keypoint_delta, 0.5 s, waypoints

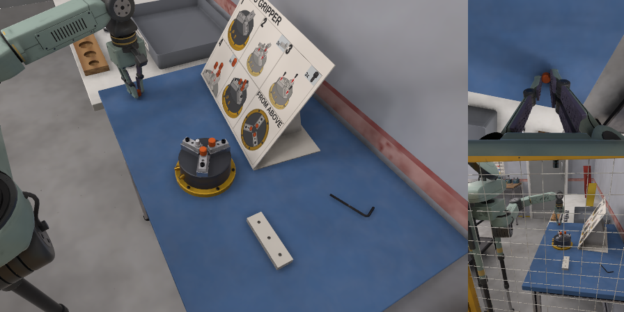R -266 575 759, 0 100 0, -74 0 -67, 14. Camera 601, 3 75 66, 100 -4 0

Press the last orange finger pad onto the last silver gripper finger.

R533423455489500489511500509
